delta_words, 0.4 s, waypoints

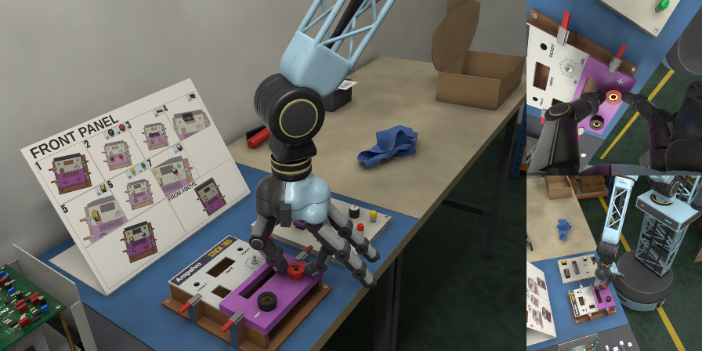R 16 539 662, 0 100 1, 97 0 -23, 24, tips 0 -26 175, 30 121 161, 0 22 178, -30 118 163. Camera 621, -4 48 87, 100 7 0

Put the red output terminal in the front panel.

R up 1 cw 40 close 15t500512496i500500500m500480492r500500500
